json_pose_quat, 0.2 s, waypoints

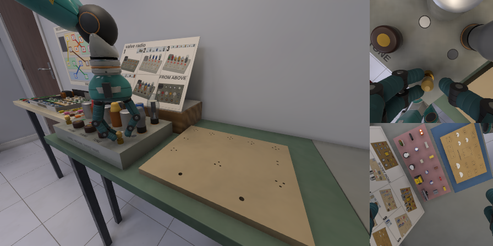R 297 -365 334, 0 1 -100, 0 100 1, 126, tips 0 -75 146, 12 74 147, -12 74 147. L 254 428 71, 1 0 -100, 91 -42 1, 17, tips 0 18 146, 12 -17 146, -12 -16 146. Base. Head 49 23. Camera 168 70 236, 61 69 -39, 75 -66 0
{"right": {"position": [0.297, -0.365, 0.334], "rotation": [0.001, 0.001, 1.000, 0.003], "gripper": 0.126, "thumb": [0.000, -0.075, 0.146], "index": [0.012, 0.074, 0.147], "middle": [-0.012, 0.074, 0.147]}, "left": {"position": [0.254, 0.428, 0.071], "rotation": [0.003, 0.843, 0.537, 0.003], "gripper": 0.017, "thumb": [0.000, 0.018, 0.146], "index": [0.012, -0.017, 0.146], "middle": [-0.012, -0.016, 0.146]}, "base": [0.000, 0.000, 0.000], "head": [0.849, 0.400]}

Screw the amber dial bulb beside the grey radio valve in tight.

{"left": {"position": [0.254, 0.429, 0.071], "rotation": [0.002, 0.688, 0.725, 0.004], "thumb": [0.000, 0.017, 0.146]}}
